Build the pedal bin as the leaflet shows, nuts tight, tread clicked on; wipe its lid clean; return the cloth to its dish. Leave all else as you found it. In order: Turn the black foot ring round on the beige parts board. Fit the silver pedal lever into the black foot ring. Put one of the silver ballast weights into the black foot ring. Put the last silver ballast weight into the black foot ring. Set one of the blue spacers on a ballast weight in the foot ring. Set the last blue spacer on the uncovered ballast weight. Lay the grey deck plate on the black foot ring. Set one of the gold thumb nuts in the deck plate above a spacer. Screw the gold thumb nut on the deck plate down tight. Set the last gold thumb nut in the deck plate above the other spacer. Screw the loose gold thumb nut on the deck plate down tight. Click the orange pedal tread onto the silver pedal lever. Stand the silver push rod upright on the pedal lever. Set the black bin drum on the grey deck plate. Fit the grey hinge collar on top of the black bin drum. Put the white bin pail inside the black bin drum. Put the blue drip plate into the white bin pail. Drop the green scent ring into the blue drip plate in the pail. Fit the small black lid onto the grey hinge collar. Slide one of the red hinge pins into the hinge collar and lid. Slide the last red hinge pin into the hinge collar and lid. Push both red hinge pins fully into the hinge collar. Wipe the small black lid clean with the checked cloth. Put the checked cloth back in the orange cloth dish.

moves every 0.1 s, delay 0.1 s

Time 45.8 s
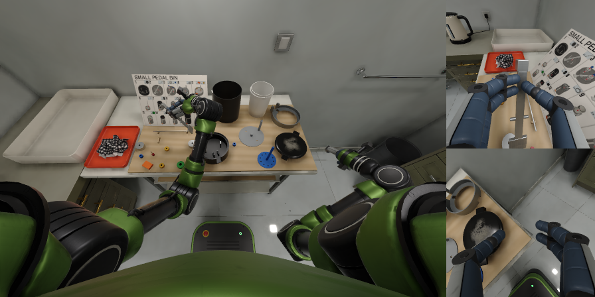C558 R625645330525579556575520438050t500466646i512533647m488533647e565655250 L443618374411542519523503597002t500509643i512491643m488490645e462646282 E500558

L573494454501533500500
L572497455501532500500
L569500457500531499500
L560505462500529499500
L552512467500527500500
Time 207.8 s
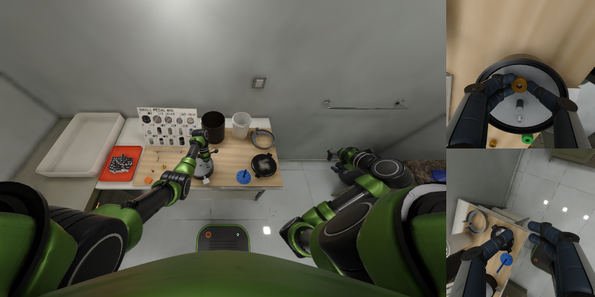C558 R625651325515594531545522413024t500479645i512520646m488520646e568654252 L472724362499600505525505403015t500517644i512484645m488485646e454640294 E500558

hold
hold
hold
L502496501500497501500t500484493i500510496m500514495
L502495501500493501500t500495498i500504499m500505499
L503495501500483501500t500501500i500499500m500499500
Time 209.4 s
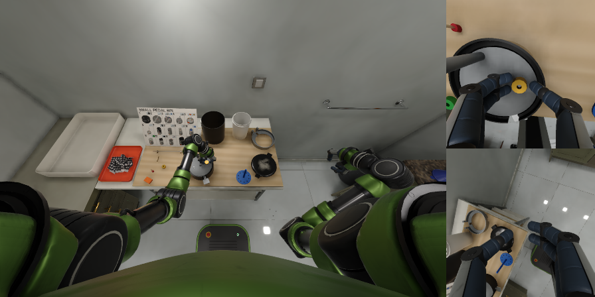C558 R625651324515594531545522413024t500479645i512520646m488520646e568654252 L473723363493600499600507505029t500523645i512478646m488477646e449649278 E500558

L500499500502426499500
L500499501502432499500t500501500m500499500
L500499501503442499500
L500499501502460499500
hold
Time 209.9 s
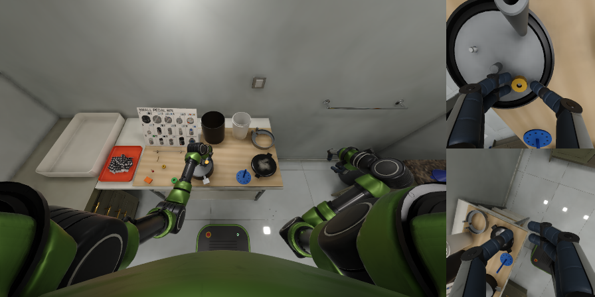C558 R624651325515594531545522413024t500479645i512520646m488520646e568654252 L472723363496600494553507585031t500525645i512476647m488477646e449653267 E500558

hold
hold
hold
hold
L499500499500503500500t500497500i500504500m500503500
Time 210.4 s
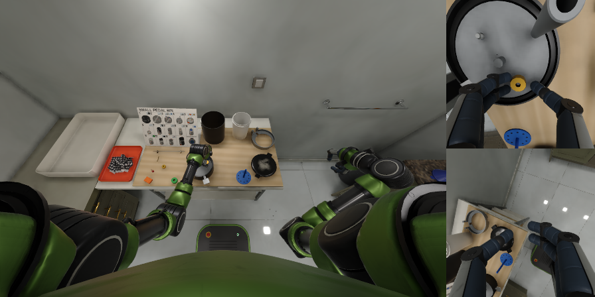C558 R625651325515594531545522413024t500479645i512520646m488520646e568654252 L473723363498600495536505593031t500525645i512476647m488476646e450653266 E500558

L499501498500507500500t500496500i500505500m500504500
L499501498500517500500t500496500i500505500
L499501498500528500500t500496500i500505500m500504500
L500500498500544500500t500496501i500499500m500504501
L500500499500558500500t500496501m500504501
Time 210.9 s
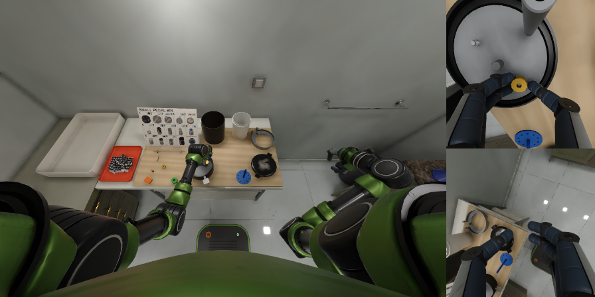C558 R625651325515594531545522413024t500479645i512520646m488520646e568654252 L473724363496600495553506584022t500520645i512481647m488481646e449653267 E500558

L500499499500568499500t500501500i500498500m500504500
L500500499500573499500t500489495i500510497m500508497
L500500498500575498500t500478489i500520493m500516493
L500499499500576498500t500469483i500526489m500523489
L500498499499576498500t500471484i500521490
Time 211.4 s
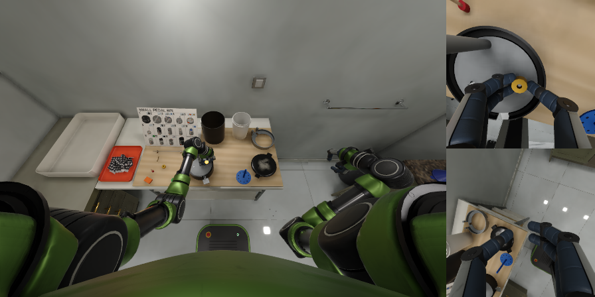C558 R624651325515594531545522413024t500479645i512520646m488520646e568654252 L473724362493600499599507510016t500517644i512484646m488483646e449650275 E500558

L499498499499576499500t500472485i500521491
L499498499499576499500
L499498499499575499500
L499498499499569499500
L499498499499559500500
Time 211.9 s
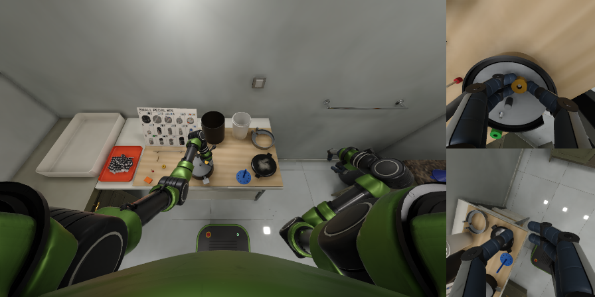C558 R625651325515594531545522413024t500479645i512520646m488520646e568654252 L473724362496600505560506421015t500517644i512485645m488484646e451643290 E500558

L499497500499541500500
hold
hold
hold
L500498500
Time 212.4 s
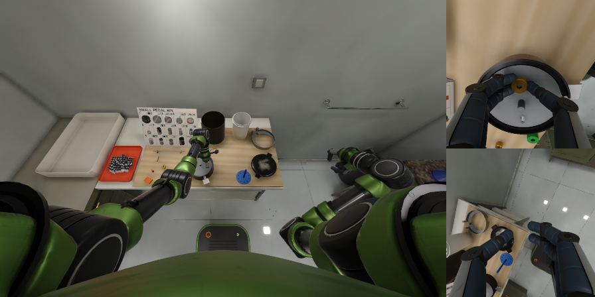C558 R625651324515594531545522413024t500479645i512520646m488520646e568654252 L472724361499600504520504402015t500517644i512485645m488484646e454639295 E500558

hold
Lt500479490i500516494m500518493
L500496501501497501500t500493497i500506498m500506498
L501495501501493501500t500501500i500499500m500499500
L501495501502483501500t500502500i500498500m500498500
L501496501502472501500t500502500i500497500m500497500
L500498501501455501500t500503500i500496500m500497500
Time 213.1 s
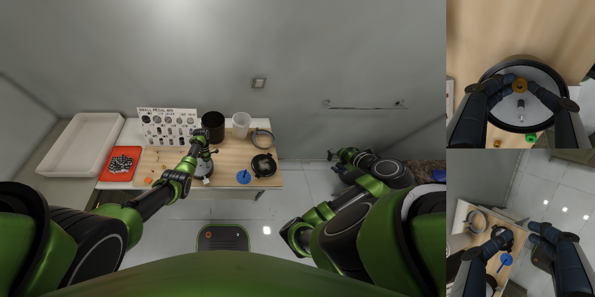C558 R625651324515594531545522413024t500479645i512520646m488520646e568654252 L473723362498600505526505404020t500519644i512484646m488481647e454640295 E500558

L500499500501441500500
L499500500501431499500
L500499500501427499500
L500499499500425498500i500498500m500499500
L500499499500425498500t500501501i500497501m500498500
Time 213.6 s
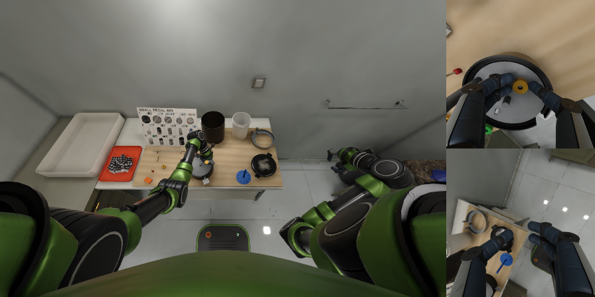C558 R624651324515594531545522413024t500479645i512520646m488520646e568654252 L473723363494600504585508447026t500522644i512480646m488479647e450645286 E500558

L500499499501424498500t500502501
L500499499501425499500t500502501
L500499500502425499500i500499500
L499499500502426499500t500501500i500499500
L500499501502432499500
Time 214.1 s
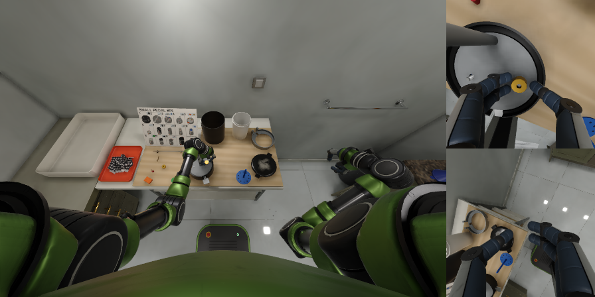C558 R625651325515594531545522413024t500479645i512520646m488520646e568654252 L473723363493600497589507544030t500524645i512477647m488477647e449651272 E500558

L500499501503441498500
L501499501503460499500
L501500500502477499500
hold
hold
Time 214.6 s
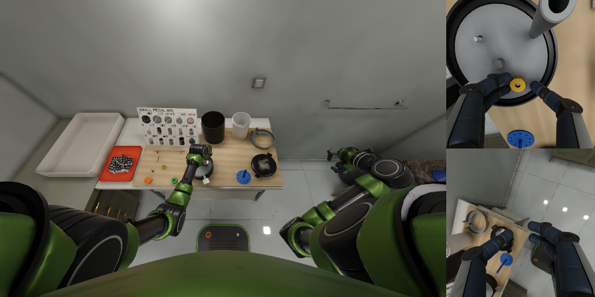C558 R624651325515594531545522413024t500479645i512520646m488520646e568654252 L473723364497600496538505592031t500524645i512477647m488477647e450653266 E500558

L499499499
hold
L499499499500501500500t500496500i500504500m500504500
L498500498499503499500i500505500m500505500
L498501498499507499500t500495500i500505500m500505500
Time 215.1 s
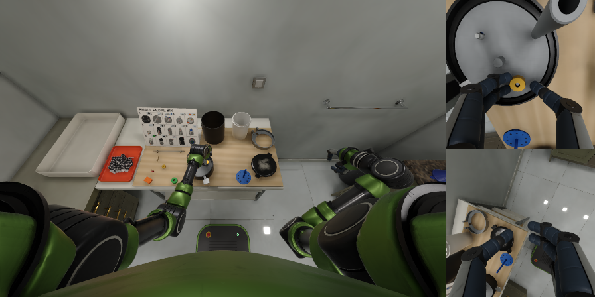C558 R625651325515594531545522413024t500479645i512520646m488520646e568654252 L473723364497600496536505593028t500523645i512478647m488478647e450653266 E500558

L498501498499517499500t500495500i500501500m500505500
L499500498499528500500t500495500i500499500m500500499
L499500498499545500500t500495500m500499500
L499500498500559500500t500499500i500501500m500501500
L500500498500569499500t500489495i500511497m500511497
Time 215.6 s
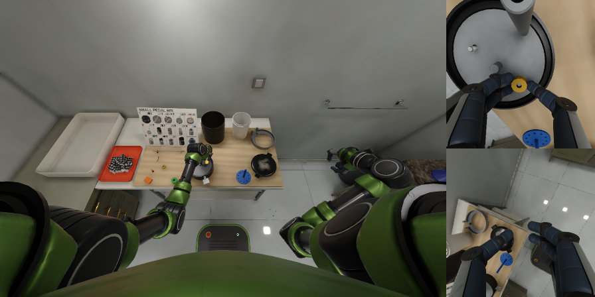C558 R624651325515594531545522413024t500479645i512520646m488520646e568654253 L472724363496600495564507576021t500518646i512479647m488480646e449653268 E500558

L500500498500574498500t500478489i500520493m500520493
L500500497500576498500t500470483i500524490m500525489
L500499497500577498500i500520491
L499499497499577498500m500525489
L499499498499576498500
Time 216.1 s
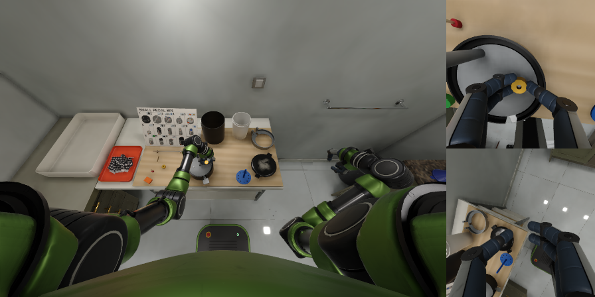C558 R624651325515594531545522413024t500479645i512520646m488520646e568654252 L472724363493600501599507489015t500516644i512485646m488482646e449649278 E500558

L499499498498576499500m500526489
L499499498499575499500
L498498498498569499500
L498498498498560499500
L498498499498542500500
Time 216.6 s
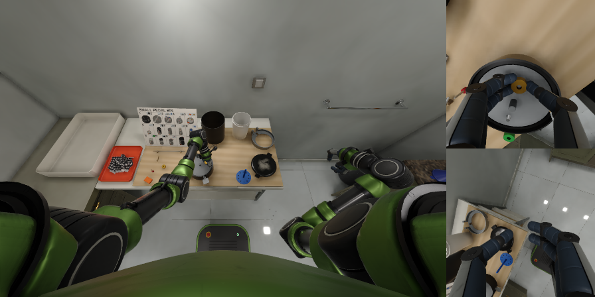C558 R624651325515594531545522413024t500479645i512520646m488520646e568654253 L472724362497600506546506411015t500516644i512485645m488483646e452642292 E500558

hold
hold
hold
hold
hold
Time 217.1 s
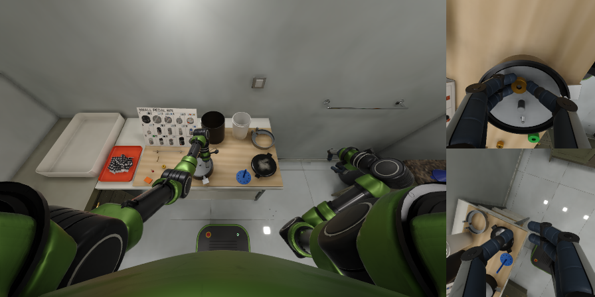C558 R624651324515594531545522413024t500479645i512520646m488520646e568654252 L472724362499600505520505402015t500516644i512485645m488483646e454639296 E500558

L499498500500498500500t500478490i500515494m500519492
L500497500501493499500t500492497i500505498m500507498
L500497500501484499500t500501500i500499500m500499500
L500497500501473499500t500502500i500498500m500498500
L500498500500458500500t500502500i500497500m500497500
L500499500500447500500t500503500i500495500m500496500
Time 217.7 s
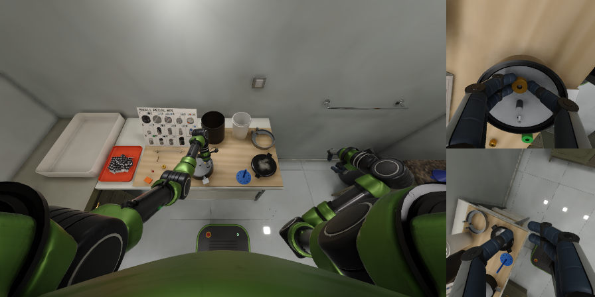C558 R625651324515594531545522413024t500479645i512520646m488520646e568654252 L472724362499600505533506406019t500519645i512484646m488481647e454640294 E500558

L500500499499443500500t500504500i500494501m500496500
L500500499500447499500t500505500i500495501
L500500498499462499500i500496501
L500500498500478499500t500502500
hold
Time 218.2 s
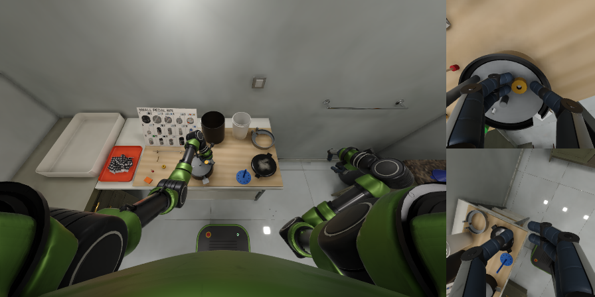C558 R624651324515594531545522413024t500479645i512520646m488520646e568654252 L473724363495600503585505447030t500525645i512478646m488476647e450645287 E500558

hold
hold
hold
L498500498t500497500i500504500m500504500
L497500497t500496500i500505500m500505500
Li500505500m500505500
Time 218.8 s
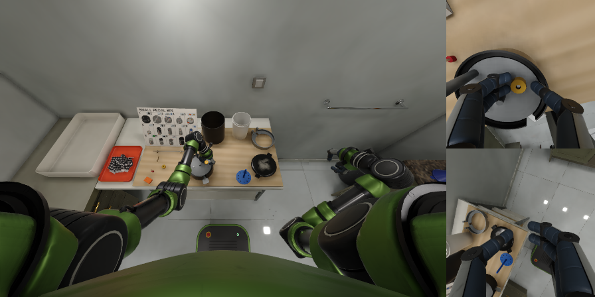C558 R624651324515594531545522413024t500479645i512520646m488520646e568654252 L473724362496600503589505454031t500525645i512477647m488477647e450646286 E500558

Lt500496501i500505500m500505500
Lt500496501i500505500m500506500
Lt500496500i500505500m500506500
Lt500494500i500500499m500500499
Lt500493498i500505498m500506498
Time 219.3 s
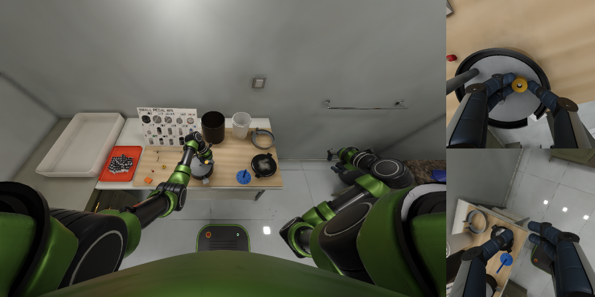C558 R625651324515594531545522413024t500479645i512520646m488520646e568654252 L472724362496600503589505454019t500519646i512483647m488482647e450646285 E500558

Lt500482492i500515494m500515494
Lt500473485i500524490m500524490
Lt500471483i500526488m500526488
hold
L499498499500500500500
Lt500472485
L499498499500501500500
L499498500500505500500
L499498500500510500500
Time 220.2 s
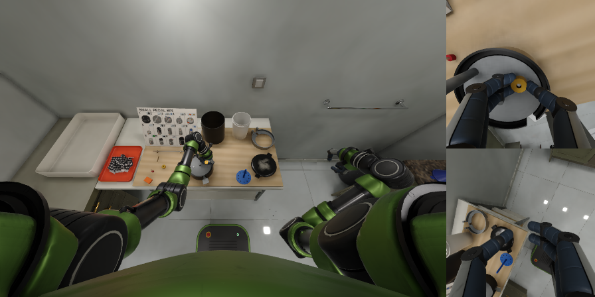C558 R624651324515594531545522413024t500479645i512520646m488520646e568654252 L472724362495600502589505454015t500516644i512484646m488484646e450646285 E500558

L499498499500515500500
L499498499500518500500
L499498499500519500500
L499498499500520500500
L499498499500520500500
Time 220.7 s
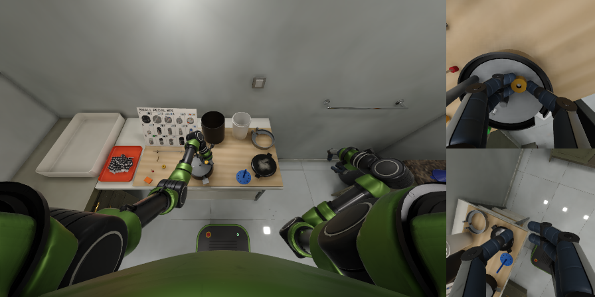C558 R624651324515594531545522413024t500479645i512520646m488520646e568654252 L472724362496600503578506438015t500516644i512484646m488484646e450644288 E500558

L499498499500520500500
L499498499499520500500
L499498499499520500500
L499498500500520500500
L499498499500520499500
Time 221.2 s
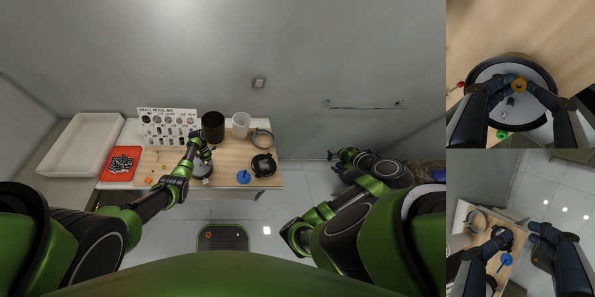C558 R625651324515594531545522413024t500479645i512520646m488520646e568654252 L472724362496600504559505420015t500516644i512484646m488484646e452642291 E500558

L499498499500520499500
L499498499500520500500
L499498500500521500500
L500498499500521500500
L500498499500516500500
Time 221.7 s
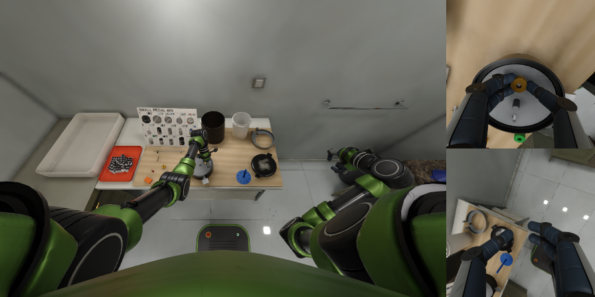C558 R625651324515594531545522413024t500479645i512520646m488520646e568654252 L472724362498600505537505407015t500516645i512484646m488484646e453641294 E500558

hold
hold
hold
hold
L500497500500499500500t500478490i500520492m500519492
L501496500500495500500t500492497i500507498m500507498
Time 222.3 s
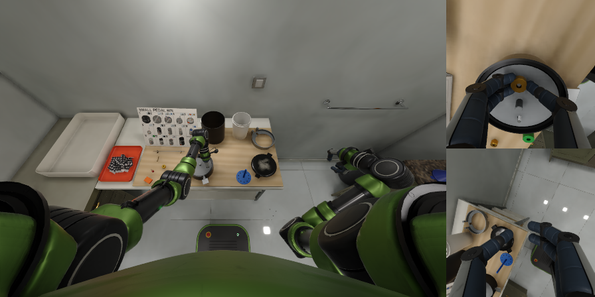C558 R625651324515594531545522413024t500479645i512520646m488520646e568654252 L472724362498600505527505404015t500516645i512484646m488484646e454640295 E500558

L501496500500485500500t500501500i500499500m500499500
L501497500500475499500t500502500i500498500m500498500
L501497499500470499500t500502500i500496500m500497500
L500498499500468500500t500503500i500496500m500496500
L500500498500463500500t500505500i500494500m500494499
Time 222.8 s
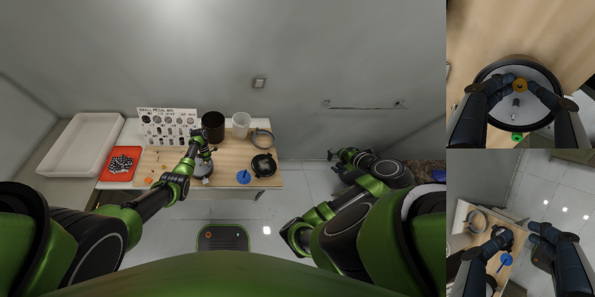C558 R625651324515594531545522413024t500479645i512520646m488520646e568654252 L472723362498600505547505412021t500520645i512482647m488481647e453641293 E500558

L500501499500460500500m500496499
L500501499500468499500
L499500499500480499500
hold
L499499499500497500500
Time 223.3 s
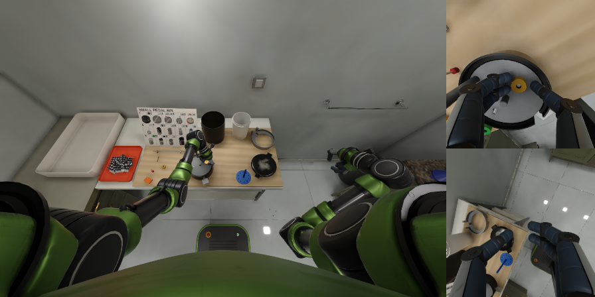C558 R625651324515594531545522413024t500479645i512520646m488520646e568654252 L473724362496600503580505441031t500525645i512476647m488476646e450644288 E500558

L500499499
hold
Lt500496500i500504500m500503500
L499500498t500495500i500505500m500504500
Li500505500
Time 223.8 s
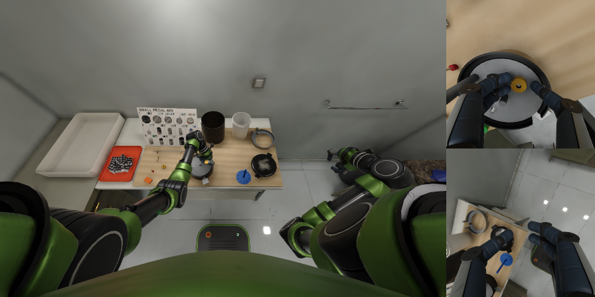C558 R624651324515594531545522413024t500479645i512520646m488520646e568654252 L472723362496600503582505443031t500524645i512477647m488476646e450644288 E500558

L498500498t500495500i500505500m500504500
L498500499t500495500i500505500m500504500
Lt500495500i500501500m500504500
Lt500501500m500504500
Lt500489496i500510497m500507498
Lt500478489i500519492m500516493
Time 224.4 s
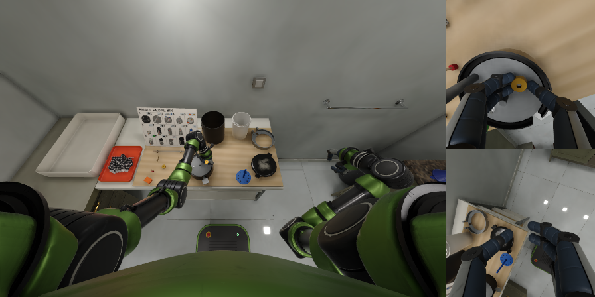C558 R624651324515594531545522413024t500479645i512520646m488520646e568654252 L472724362496600503582505443020t500519646i512481647m488482647e450645288 E500558

Lt500475488i500520492m500517493
Lt500478490i500518493m500515494
Lm500515494
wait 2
L499499499501505500500
L498499499501510500500
L498499499501515500500
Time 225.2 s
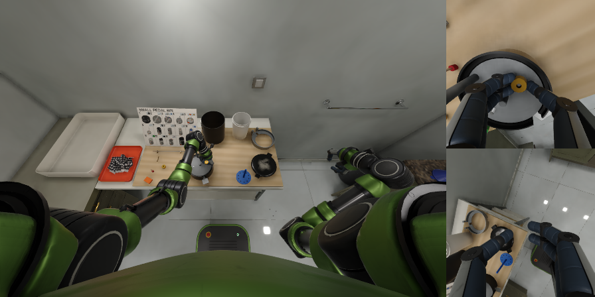C558 R624651324515594531545522413024t500479645i512520646m488520646e568654252 L472724362496600503581505441017t500517645i512483646m488483646e450645287 E500558

L498499499500519500500t500477489i500519492m500516493
L499499499500520500500t500475488i500522491m500518493
L499499499500521500500t500472485i500524489m500519492
L499499499500521500500t500471484i500526488m500520491
L499499499500521500500
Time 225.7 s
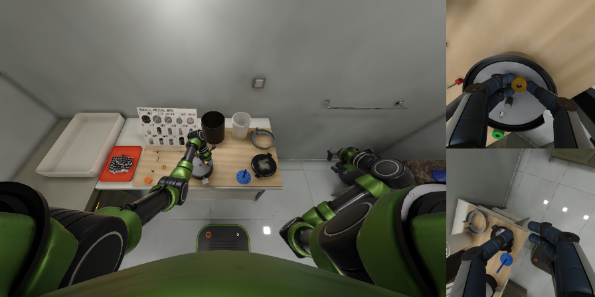C558 R625651324515594531545522413024t500479645i512520646m488520646e568654252 L472724362497600505564506423015t500516644i512483647m488485645e451643290 E500558

L499499499500522500500t500472485m500519492
L499499500500521500500
L499499500500518500500
L500499500500514500500
L500499500500511500500m500516493
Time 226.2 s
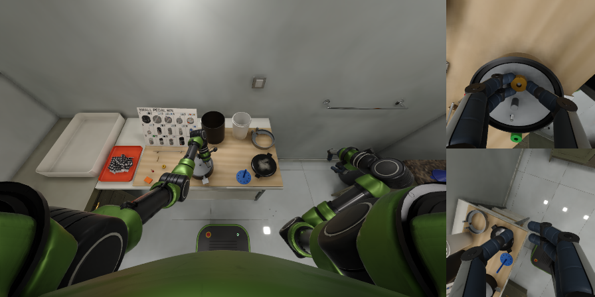C558 R625651325515594531545522413024t500479645i512520646m488520646e568655252 L472724362498600505542506409014t500516644i512483647m488487645e453641293 E500558

L500499500500510500500
L499499499500497500500
L500499499500495500500
hold
hold
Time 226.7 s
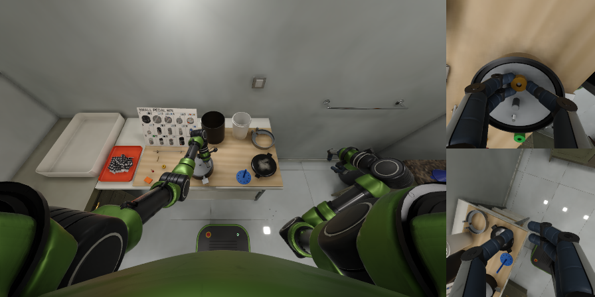C558 R625651325515594531545522413024t500479645i512520646m488520646e568654252 L472724362498600505540506409014t500515644i512482647m488487645e453641293 E500558

hold
Lt500485494i500514495m500508497
Lt500501500i500501500m500501500
Lt500501500i500499500m500499500
Lt500503500i500498500m500497500
L500500499t500503500i500497500m500496500
Lt500503500i500497500m500496500
Li500497500m500497500
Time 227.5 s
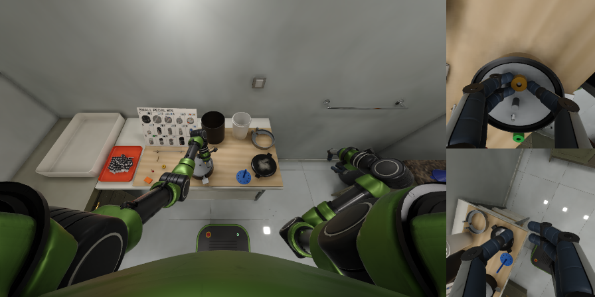C558 R625651324515594531545522413024t500479645i512520646m488520646e568654252 L472724362498600505541506409020t500519644i512479647m488484645e453641293 E500558

Lm500498500
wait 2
Lt500499500
Lt500501500m500499500
Lt500502501m500498501
Lm500497501
Lt500502501
hold
Lt500502500
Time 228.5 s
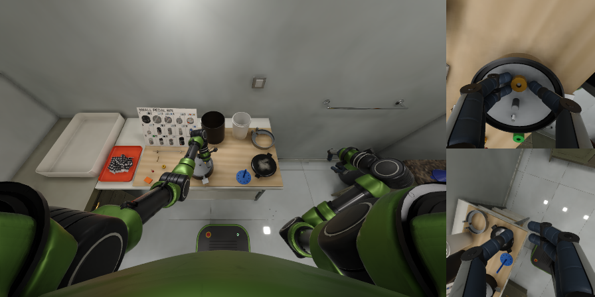C558 R624651324515594531545522413024t500479645i512520646m488520646e568654252 L472724362498600505540505409028t500522645i512477647m488478646e453641293 E500558

L499496499503499500500
L499490498508497499500t500502500
L498481498512494499500
L496471497515490498500m500499500
L493460496514482497500
L488450496511472495500
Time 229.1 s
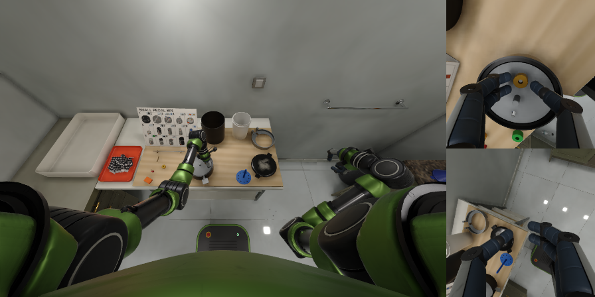C558 R624651324515594531545522413024t500479645i512520646m488520646e568654252 L471719362498599515545514412030t500524645i512477647m488478646e451646284 E500558

L483444497506463493500
L477443497502459492500
L470449497498458492500
L461458497495459493500
L451470497492461494500
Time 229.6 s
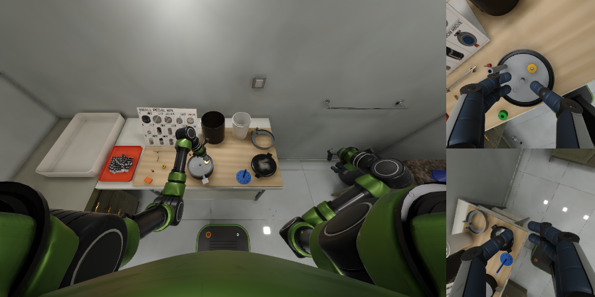C558 R625651325515594531545522413024t500479645i512520646m488520646e568654252 L465699361497597523580516442031t500525645i512477647m488477646e447651273 E500558

L442481497490463496500
L436490496488465497500
L432495496487466498500
L431499495489466498500
L430500495493463499500
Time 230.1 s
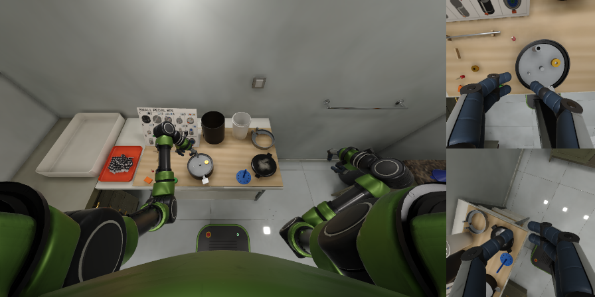C558 R625651325515594531545522413024t500479645i512520646m488520646e568654252 L443692360495600507599506487031t500525645i512477647m488477646e441651274 E500558

L433504495497461500500
L437510495499459500500
L444519495500458500500
L451528495500458500500
L460538496500458501500
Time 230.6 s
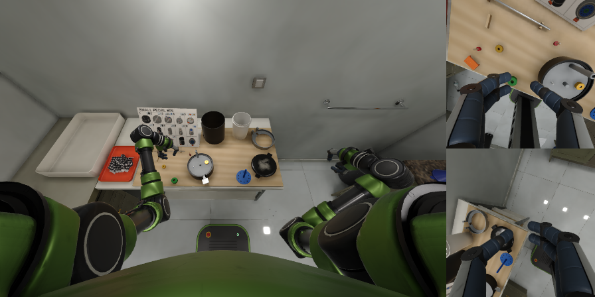C558 R625651324515594531545522413024t500479645i512520646m488520646e568654252 L418694358496600498592505539031t500525645i512477647m488477646e434650272 E500558

L469548497500459501500
L476552497500462501500
L482550498501466501500
L487542498501473501500
L492533498501480501500
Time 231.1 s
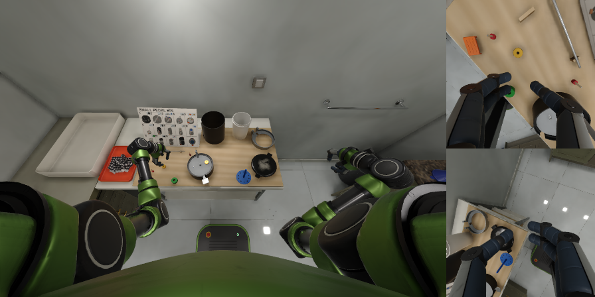C558 R625651325515594531545522413024t500479645i512520646m488520646e568654252 L405711357498600495559505580031t500525645i512477647m488477646e433652268 E500558

L495522498501487501500
hold
hold
L500501499500499500500
hold
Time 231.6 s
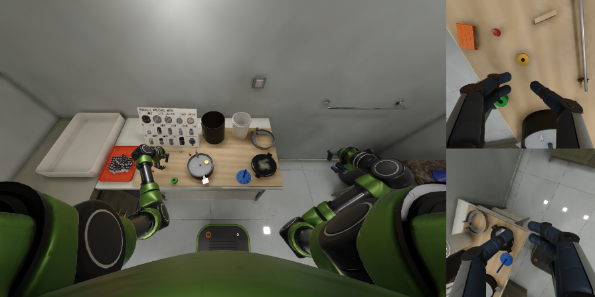C558 R625651325515594531545522413024t500479645i512520646m488520646e568654252 L403720357498600495543505590031t500525645i512477647m488477646e434652266 E500558

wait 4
L501499500
hold
hold
L500500499
hold
hold
L496504501t500504500i500496499m500495500
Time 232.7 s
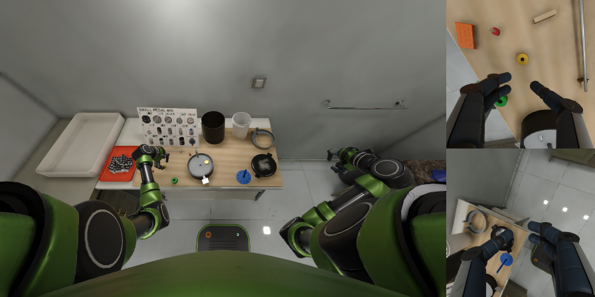C558 R625651325515594531545522413024t500479645i512520646m488520646e568654252 L403721357498600495543505590031t500525645i512477647m488477646e434652267 E500558

L491510504
L485518507m500496500
L481525509500499500500i500498500
L483528508
L487529505
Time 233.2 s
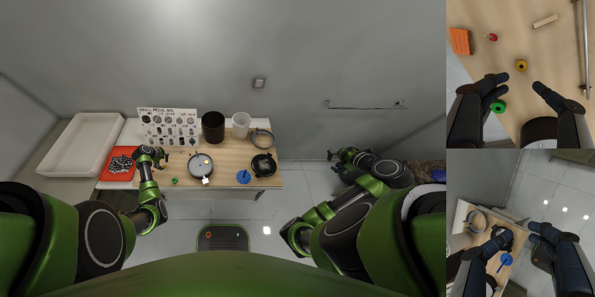C558 R625651325515594531545522413024t500479645i512520646m488520646e568654252 L400725359498600495542505590038t500528645i512473646m488473647e431651271 E500558

L493526502
L497522500
L499514499
hold
hold
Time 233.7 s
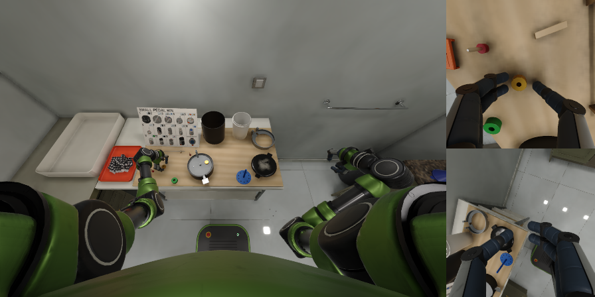C558 R625651325515594531545522413024t500479645i512520646m488520646e568654252 L396735361498600495542505591039t500528645i512473646m488473647e428648276 E500558

hold
L500500499
hold
Lt500497500i500504500m500504500
Lt500496500m500505500
Li500505500m500505500
Lt500495500i500504500m500505500
Li500504500m500505500
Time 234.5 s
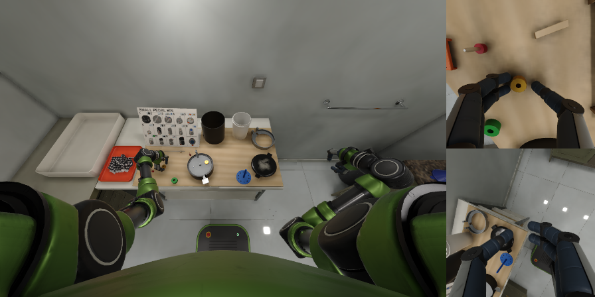C558 R625651325515594531545522413024t500479645i512520646m488520646e568654252 L396736361498600495542505591033t500526645i512476646m488477647e428648276 E500558

Lt500495500i500504500m500505500
Lt500495500i500504500m500505500
Lt500495500i500504500m500505500
Lt500495500i500504500m500505500
Lt500498500i500504500m500501500
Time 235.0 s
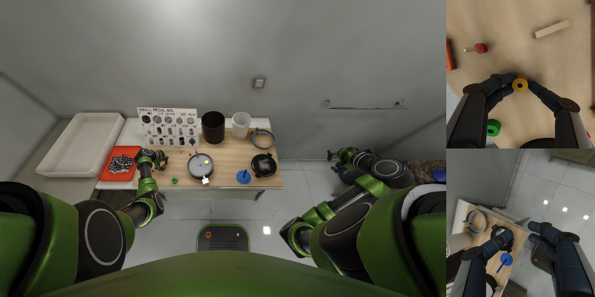C558 R625651325515594531545522413024t500479645i512520646m488520646e568654252 L396736361498600495542505591022t500521646i512482646m488483647e428648276 E500558

Lt500500499i500502500
Lt500494498i500503499m500505498
Lt500488495i500507497m500510496
Lt500483494i500510496m500513495
Lt500485494i500510496
